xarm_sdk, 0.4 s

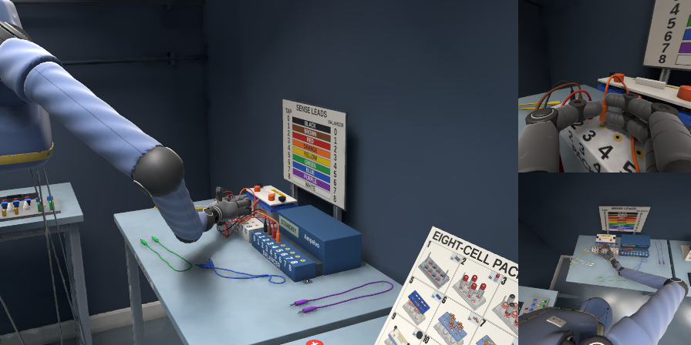R 786 -94 88, 75 66 -6, 66 -75 0, 2, tips 0 -14 159, 15 9 161, -15 12 161. Base. Camera 89 -1854 690, 39 89 -25, 91 -41 -2
arm.set_servo_cartesian([786.3, -93.7, 88.4, -179.5, -86.3, 40.6])
arm.set_gripper_position(12)
arm.move_thumb(0.0, -14.3, 159.0)
arm.move_index(15.2, 9.2, 160.9)
arm.move_middle(-15.2, 11.6, 161.0)
base.move(0.0, 0.0, 0.0)

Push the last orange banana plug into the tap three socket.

arm.set_servo_cartesian([785.1, -94.5, 76.8, -180.8, -86.3, 42.0])
arm.set_gripper_position(0)
arm.move_thumb(0.0, 1.2, 149.1)
arm.move_index(15.2, -3.3, 152.9)
arm.move_middle(-15.2, -3.4, 153.0)
base.move(0.0, -0.1, 0.0)
